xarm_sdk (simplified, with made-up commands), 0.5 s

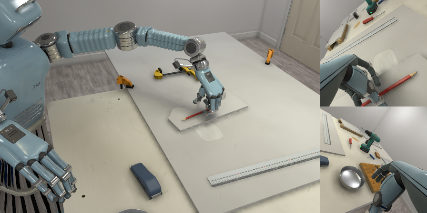R 549 -359 1051, 0 0 -100, 100 -6 0, 108, tips 16 23 126, 25 155 127, 7 155 127, -11 156 122, -28 156 103. L 754 275 903, -25 13 -96, -85 44 28, 29, tips 21 -37 129, 25 -96 126, 5 -69 100, -10 -62 89, -18 -58 99. Camera 965 -702 1590, -31 76 -57, 92 40 2
right.set_servo_cartesian([549.5, -359.4, 1050.7, 179.9, -0.1, 86.8])
right.set_gripper_position(850)
right.move_thumb(16.1, 22.8, 126.3)
right.move_index(24.9, 155.2, 127.3)
right.move_middle(6.5, 155.1, 127.3)
right.move_ring(-11.4, 155.8, 122.5)
right.move_little(-28.0, 155.9, 103.0)
left.set_servo_cartesian([753.9, 275.4, 902.7, 163.9, 0.2, -117.3])
left.set_gripper_position(230)
left.move_thumb(20.6, -36.7, 128.9)
left.move_index(24.8, -95.7, 125.8)
left.move_middle(5.0, -69.2, 99.6)
left.move_ring(-10.3, -62.5, 89.0)
left.move_little(-18.0, -58.0, 99.1)

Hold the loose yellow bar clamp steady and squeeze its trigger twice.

right.set_servo_cartesian([549.2, -359.4, 1050.6, 179.9, -0.1, 86.8])
left.set_servo_cartesian([753.8, 275.3, 926.5, 164.0, 0.3, -117.2])
left.set_gripper_position(234)
left.move_thumb(20.7, -34.0, 127.2)
left.move_index(24.0, -92.5, 125.6)
left.move_middle(5.0, -69.1, 99.7)
left.move_ring(-10.4, -62.8, 90.2)
left.move_little(-15.2, -56.4, 94.8)
